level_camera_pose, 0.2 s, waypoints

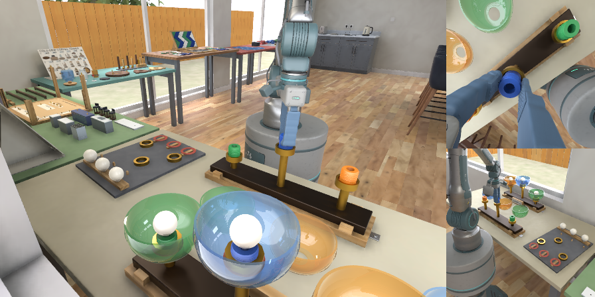R 175 291 671, -1 100 0, 5 1 100, 36. Base. Camera 484, 0 44 90, 100 -1 0
R544573418499600500505501600036 B500500500

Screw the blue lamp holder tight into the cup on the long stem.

R546572417499600499549501587027
